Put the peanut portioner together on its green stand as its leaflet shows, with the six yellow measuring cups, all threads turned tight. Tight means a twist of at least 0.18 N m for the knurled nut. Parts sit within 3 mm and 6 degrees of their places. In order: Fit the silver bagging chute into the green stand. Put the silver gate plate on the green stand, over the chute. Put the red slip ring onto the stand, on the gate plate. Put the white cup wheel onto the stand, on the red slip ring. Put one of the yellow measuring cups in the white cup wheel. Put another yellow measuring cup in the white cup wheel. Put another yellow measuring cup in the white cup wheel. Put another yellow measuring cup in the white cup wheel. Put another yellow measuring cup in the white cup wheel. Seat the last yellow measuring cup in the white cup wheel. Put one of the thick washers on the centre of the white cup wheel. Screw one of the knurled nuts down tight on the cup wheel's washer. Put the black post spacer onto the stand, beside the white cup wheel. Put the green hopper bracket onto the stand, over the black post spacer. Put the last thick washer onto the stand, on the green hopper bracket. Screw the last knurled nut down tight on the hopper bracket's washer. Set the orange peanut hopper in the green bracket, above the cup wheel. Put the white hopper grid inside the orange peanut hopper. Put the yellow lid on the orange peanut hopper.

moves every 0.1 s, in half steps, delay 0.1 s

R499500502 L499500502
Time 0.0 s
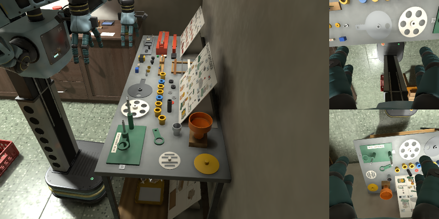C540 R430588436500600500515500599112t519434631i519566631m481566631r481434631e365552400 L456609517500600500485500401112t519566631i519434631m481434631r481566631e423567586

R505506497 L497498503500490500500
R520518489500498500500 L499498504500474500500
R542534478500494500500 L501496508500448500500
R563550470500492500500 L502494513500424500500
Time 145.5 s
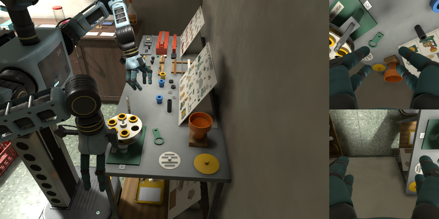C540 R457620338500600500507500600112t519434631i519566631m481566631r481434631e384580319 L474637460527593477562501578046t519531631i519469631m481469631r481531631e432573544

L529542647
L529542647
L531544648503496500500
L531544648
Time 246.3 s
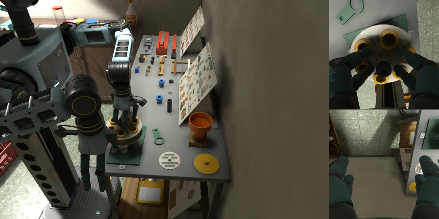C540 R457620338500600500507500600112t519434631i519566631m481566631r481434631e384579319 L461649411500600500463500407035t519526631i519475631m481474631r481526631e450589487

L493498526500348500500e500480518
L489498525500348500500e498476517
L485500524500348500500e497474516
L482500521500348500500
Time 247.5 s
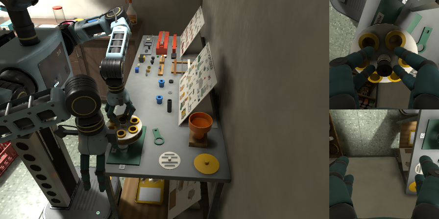C540 R457620338500600500507500600112t519434631i519566631m481566631r481434631e384580319 L454649417500600501589499546027t519521631i519478631m481478631r481522631e448579492

Lt500495500i500505500m500500501
Lt500496500i500504500m500499500
L499498502t500495500i500505500
Li500504499m500506499r500495499
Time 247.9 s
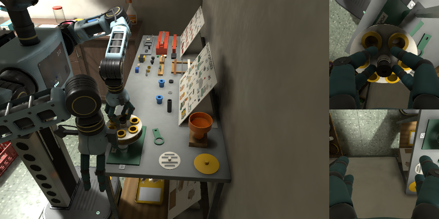C540 R457620338500600500507500600112t519434631i519566631m481566631r481434631e384580319 L454649417500600501584499554019t519517631i519483631m481478631r481523631e448578492

Lt500494497i500511496m500514496r500487496
Lt500489495i500517492m500521493r500480493
Lt500490496i500516493m500521492r500480493
Lt500494498i500509496
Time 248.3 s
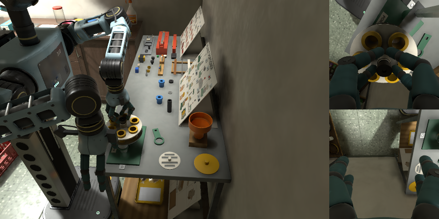C540 R457620338500600500507500600112t519434631i519566631m481566631r481434631e384580319 L454649417500600501584500554000t519509627i519495626m481481631r481520631e448578492

Lt500498500i500504499m500518494r500482494
Lt500504502i500494503m500508498r500492498
Lt500506502i500492503m500505499r500496499
Lt500504501i500494502m500507498r500494498
Lt500497499i500504498m500514495r500486495
Lt500492496i500512494m500521491r500480492
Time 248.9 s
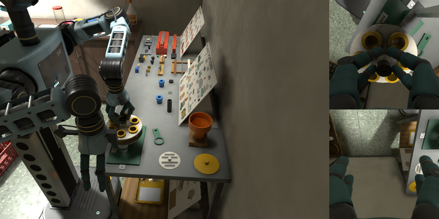C540 R457620338500600500507500600112t519434631i519566631m481566631r481434631e384580319 L454649417500600501584500554007t519513629i519490629m481480631r481521631e448578492

Lm500520492
Lt500496498i500507497m500520492
Lt500501501i500499501m500513496r500487496
Lt500506503i500491504m500505499r500496499
hold
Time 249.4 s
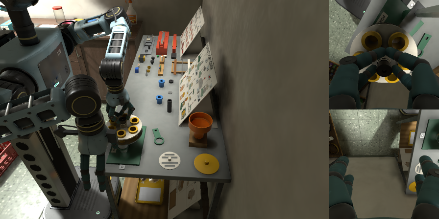C540 R457620338500600500507500600112t519434631i519566631m481566631r481434631e384580319 L454649417500600501584500554000t519509628i519496626m481481631r481520631e448578492

Lt500501500i500499500m500511496r500490497
Lt500494497i500509496m500518493r500482494
Lt500491496i500513494m500521492r500480492
Li500509495m500520492
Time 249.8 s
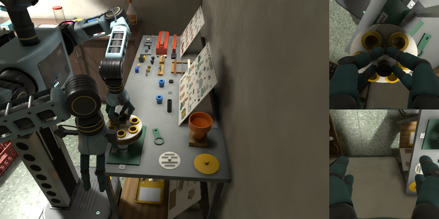C540 R457620338500600500507500600112t519434631i519566631m481566631r481434631e384580319 L454649417500600501584500554000t519509628i519494627m481480631r481520631e448578492

Lt500498499i500504498m500518493r500482493
Lt500504502i500494502m500508497r500493498
Lt500506503i500492503m500505499r500496499
Lt500504502i500494502m500507498r500494498
Lt500497499i500504499m500514495r500486496
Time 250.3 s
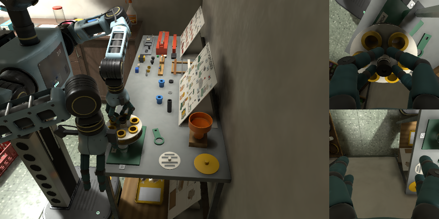C540 R457620338500600500507500600112t519434631i519566631m481566631r481434631e384580319 L454649417500600501584500554006t519512630i519491628m481480631r481521631e448578492

Lt500492496i500512495m500521492r500480493
hold
Lt500496498
Lt500501501i500499500m500513496r500488496
Lt500506503i500491503m500505499r500496499
hold
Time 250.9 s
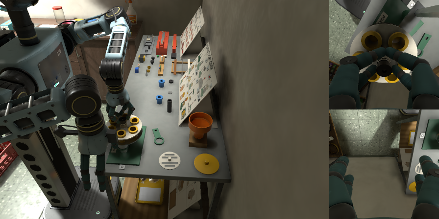C540 R457620338500600500507500600112t519434631i519566631m481566631r481434631e384580319 L454649417500600501584500554000t519509628i519496627m481480631r481520631e448578492

Lt500501500i500499501m500511497r500490497
Lt500494497i500509496m500518493r500482494
Lt500491496i500513494m500521492r500480492
Lt500494497m500520492
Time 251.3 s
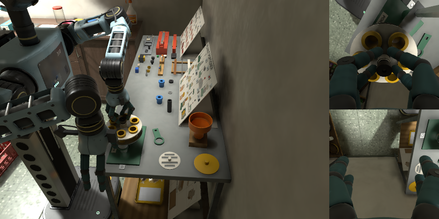C540 R457620338500600500507500600112t519434631i519566631m481566631r481434631e384580319 L454649417500600501584500554003t519511629i519492628m481480631r481520631e448578492

Lt500498499i500504498m500518493r500482493
Lt500504502i500494503m500508498r500493498
Lt500506503i500491504m500505499r500496499
Lt500504502i500494503m500507498r500494499
Lt500497499i500504498m500514495r500486496
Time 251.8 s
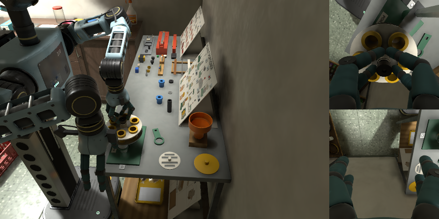C540 R457620338500600500507500600112t519434631i519566631m481566631r481434631e384580319 L454649417500600501584500554003t519511629i519492628m481480631r481521631e448578492

Lt500491496i500513494m500521492r500479492
Lt500492496i500512494r500480492
Lt500496498i500507496m500520492
Lt500501501i500499501m500513496r500488496
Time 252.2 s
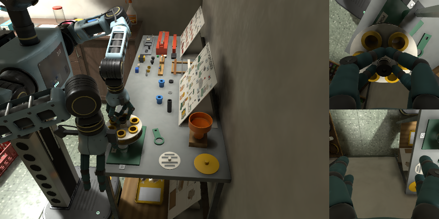C540 R457620338500600500507500600112t519434631i519566631m481566631r481434631e384580319 L454649417500600501584500554000t519508628i519496626m481480631r481520631e448578492

Lt500506503i500491504m500505499r500496499
Lt500506502i500492503
Lt500501500i500499500m500510497r500490497
Lt500494497i500509496m500518493r500483494
Lt500491496i500512494m500521492r500480492
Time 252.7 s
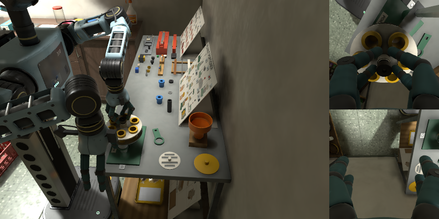C540 R457620338500600500507500600112t519434631i519566631m481566631r481434631e384580319 L454649417500600501584500554006t519512629i519491629m481480631r481521631e448578492

Lt500494497
Lt500498499i500504498m500518493r500482494
L499500504500510500500t500504502i500494502m500508497r500493498
L502500507500536500500t500507503i500491504m500505499r500496499
L508500507500568500500t500504502i500494502m500507498r500494498
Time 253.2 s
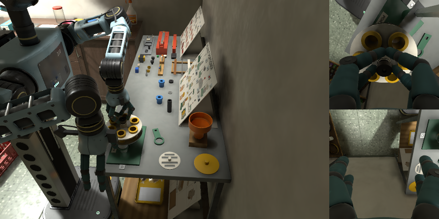C540 R457620338500600500507500600112t519434631i519566631m481566631r481434631e384580319 L454649417500600501585500553000t519509628i519495627m481480631r481520631e448578492

L515500507500604500500t500497498i500504498m500514495r500486495
L519500506500628500500t500491496i500513494m500520492r500479492
L521500503500644500500i500512495m500520492
L521498497500650500500i500507497
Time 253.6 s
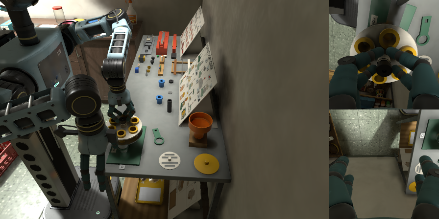C540 R457620338500600500507500600112t519434631i519566631m481566631r481434631e384580319 L456649417500600501600500509000t519509628i519494627m481481631r481520631e449581493

L519500493498652499500t500501501i500499501m500513496r500488496
L518498489498652499500t500506502i500491503m500505498r500496499
L513500485498652499500t500506502m500505499
L510500482498652499500t500501500i500499500m500511496r500490497
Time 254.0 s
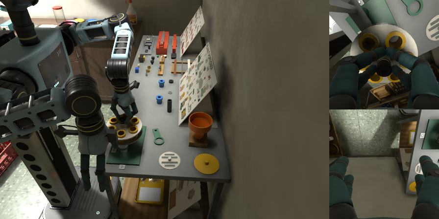C540 R457620338500600500507500600112t519434631i519566631m481566631r481434631e384580319 L459649416500600500575500434000t519510629i519494627m481480631r481520631e450585492

L504500480500654500500t500494497i500509496m500518493r500483494
L500500479500654500500t500491497i500513495m500521492r500480493
L494498479500652500500t500494498i500509496
L491498479498652499500t500498500i500504499m500518494r500483494
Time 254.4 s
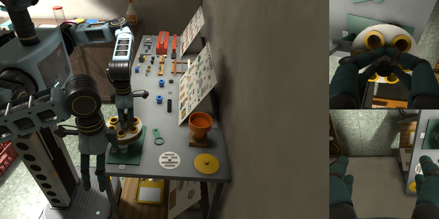C540 R457620338500600500507500600112t519434631i519566631m481566631r481434631e384580319 L461649413500600500502500400000t519509627i519496626m481481631r481520631e450588489

L486498483497652500500t500504502i500494502m500508498r500493498
L482498484497652500500t500506502i500491503m500505499r500496499
L478500489499654502500t500504501i500494502m500507498r500495498
L475500492500654500500t500497499i500504499m500515495r500487496
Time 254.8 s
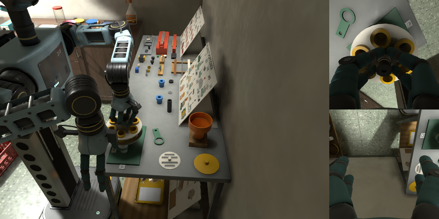C540 R457620338500600500507500600112t519434631i519566631m481566631r481434631e384580319 L459649410500600500428500431004t519512629i519492628m481480631r481520631e450591486

L474500496500652500500t500491496i500512494m500521491r500480492
L473500501500652500500t500492497m500521492r500481493
L474500506499652502500t500496498i500507496m500520492
L475498510499652502500t500501501i500499501m500513496r500488496
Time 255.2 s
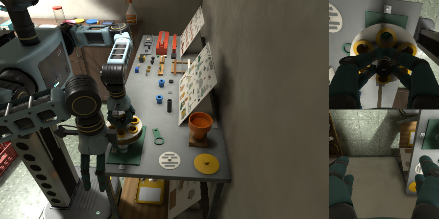C540 R457620338500600500507500600112t519434631i519566631m481566631r481434631e384580319 L456649409500600500400500507000t519508627i519496626m481480631r481519631e450592485

L478498516500652500500t500506503i500492504m500505499r500497499
L482500518500646500500i500492503
L486500520500630500500t500501500i500499500m500511496r500491497
L490500515502602501500r500490497
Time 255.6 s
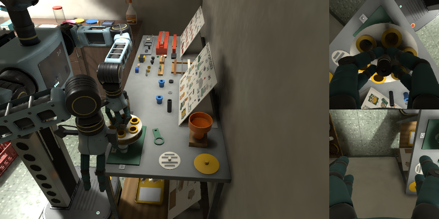C540 R457620338500600500507500600112t519434631i519566631m481566631r481434631e384580319 L453649410500600500437500578006t519512630i519490629m481480631r481520631e451593487

L494500510502564501500t500503500i500497501m500506498r500495499
Lt500511502i500487503m500498500r500502500
L496498505t500513502i500484503m500494500r500505500
Lm500494500r500505500
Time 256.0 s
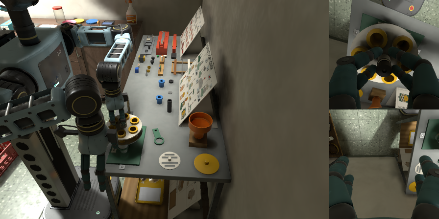C540 R457620338500600500507500600112t519434631i519566631m481566631r481434631e384580319 L452649412500600500477500597013t519516630i519487629m481480631r481521631e451594488

Lr500504500
Lt500502500m500498500r500502500
Li500498500
L499500502498490499500
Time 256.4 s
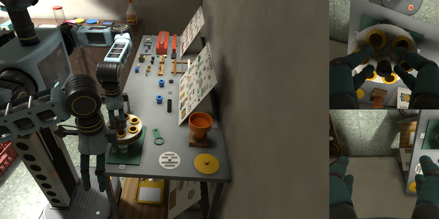C540 R457620338500600500507500600112t519434631i519566631m481566631r481434631e384580319 L452649412499600501478499598034t519525631i519476631m481474631r481526631e451594488

L500500497498464499500e498492493
L502500491500432500500
L506498487500398500500
L510498485500372500500
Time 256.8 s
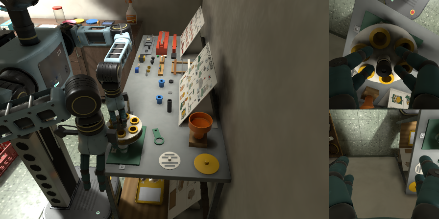C540 R457620338500600500507500600112t519434631i519566631m481566631r481434631e384580319 L452649411500600501458499591035t519526631i519474631m481474631r481526631e451593488

L515498486498358499500
L516498490498352499500
L520498496498350499500
L521500500500348500500
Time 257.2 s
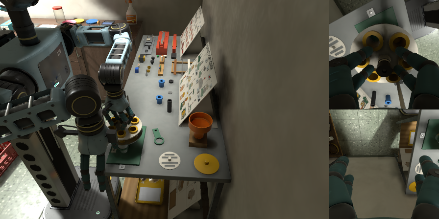C540 R457620338500600500507500600112t519434631i519566631m481566631r481434631e384580319 L454649409499600500411499546035t519526631i519474631m481474631r481526631e450592486

L520500504500348500500
L520500507500348500500
L519498511500348497500
L517498517500348497500
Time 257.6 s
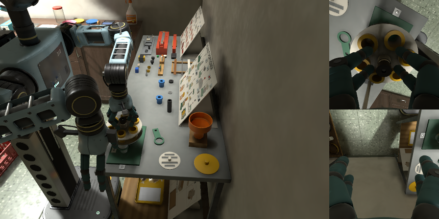C540 R457620338500600500507500600112t519434631i519566631m481566631r481434631e384580319 L458649409499600500410499457035t519526631i519474631m481474631r481526631e450591485

L513498522501348498500
L508498525500348500500
L505498525500348500500
L501498527500348500500e501482517
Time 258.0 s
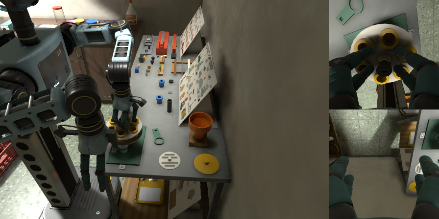C540 R457620338500600500507500600112t519434631i519566631m481566631r481434631e384580319 L461649412500600500471500404035t519526631i519474631m481474631r481526631e450590488

L496500526500348500500e500478518
L489498525500350500500
L486500522500350500500
L480498520500348500500
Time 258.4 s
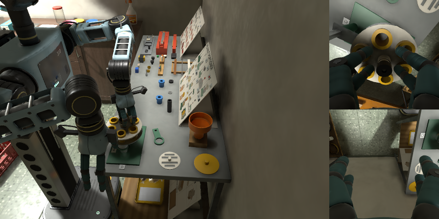C540 R457620338500600500507500600112t519434631i519566631m481566631r481434631e384579319 L460649415500600500550499414035t519526631i519474631m481474631r481526631e450586491

L478498516500348500500
L477498512502348501500
L475498508502348501500
L475500502502356501500
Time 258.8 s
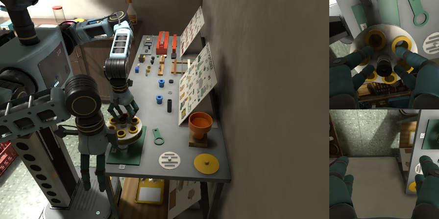C540 R457620338500600500507500600112t519434631i519566631m481566631r481434631e384579319 L457649418500600500598500478035t519526631i519474631m481474631r481526631e450583493

L479500500500372500500
L483500498500400500500t500490500i500510500m500509500r500491500
L490498499500436500500t500497499i500504499m500504499r500496499
Lt500498500i500502500m500502500r500498500
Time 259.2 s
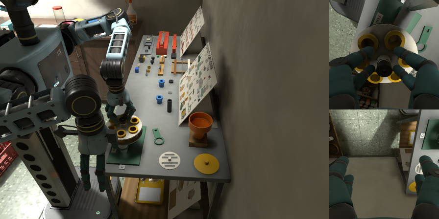C540 R457620338500600500507500600112t519434631i519566631m481566631r481434631e384579319 L454649417500600500592499539031t519524631i519476631m481476631r481524631e449580492

Lt500495500i500505500m500502500
Lt500496500i500504500m500499500
Lt500495500i500505500
Lt500498499i500503499m500504499r500497499
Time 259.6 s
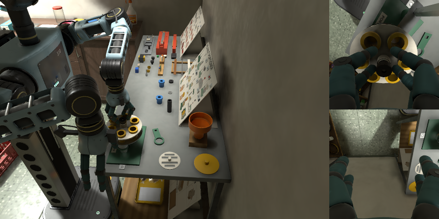C540 R457620338500600500507500600112t519434631i519566631m481566631r481434631e384579319 L454649417500600501586500551019t519517631i519482631m481478631r481522631e448579492

Lt500494498i500510497m500513497r500489497
Lt500489496i500516493m500520494r500481494
Lt500489496i500516493m500520493r500480493
Lt500493497r500481493
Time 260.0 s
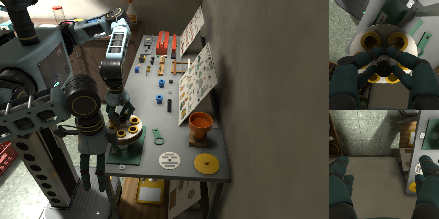C540 R457620338500600500507500600112t519434631i519566631m481566631r481434631e384579319 L454649417500600501586500551000t519508628i519494627m481480631r481520630e448579492

Lt500498499i500504498m500517493r500483494
Lt500504502i500495503m500507498r500494499
Lt500506502i500492503m500504499r500497499
hold
Lt500500499i500500499m500510497r500491497
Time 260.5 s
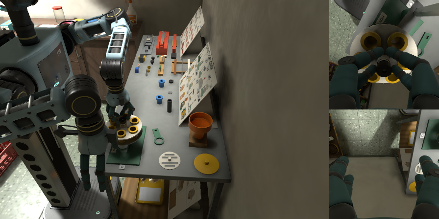C540 R457620338500600500507500600112t519434631i519566631m481566631r481434631e384579319 L454649417500600501586500551005t519512629i519491629m481480631r481521631e448579492

Lt500493497i500510496m500518494r500483494
Lt500492497i500513494m500520492r500481493
Li500509496
Lt500498499i500504498m500518493r500483494
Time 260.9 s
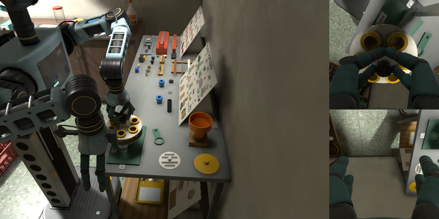C540 R457620338500600500507500600112t519434631i519566631m481566631r481434631e384579319 L454649417500600501586500551000t519508628i519496626m481480631r481520630e449579492

Lt500504502i500494502m500507498r500494498
Lt500506502i500492503m500504499r500497499
Lt500504502i500494503m500506499r500495499
Lt500497499i500504499m500514496r500487496
Lt500491496i500512494m500520492r500481493
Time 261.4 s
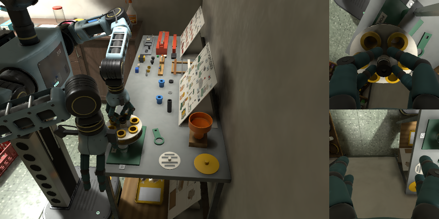C540 R457620338500600500507500600112t519434631i519566631m481566631r481434631e384579319 L454649417500600501586500551007t519513630i519490629m481480631r481521631e449579492

Lm500520492r500481493
Lt500496498i500507496
Lt500501501i500499501m500512496r500488497
Lt500506503i500492504m500504499r500497500
Li500492503r500497499
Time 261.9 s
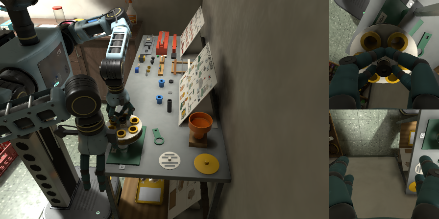C540 R457620338500600500507500600112t519434631i519566631m481566631r481434631e384579319 L454649417500600501586500551000t519508628i519495626m481480631r481520631e449579492

Lt500501500i500499500m500510497r500491497
Lt500494497i500509496m500518494r500483494
Lt500492496i500513494m500520492r500481493
Li500509496
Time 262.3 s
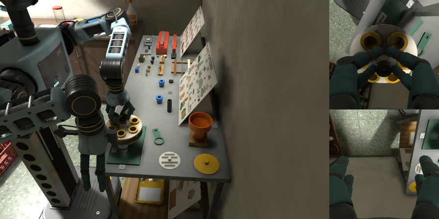C540 R457620338500600500507500600112t519434631i519566631m481566631r481434631e384579319 L454649417500600501586500551002t519510629i519492628m481480631r481520631e448579492

Lt500498499i500504498m500518493r500483494
Lt500504502i500494502m500507498r500494498
Lt500506503i500491503m500504499r500497499
Lt500504501i500494502m500506498r500495498
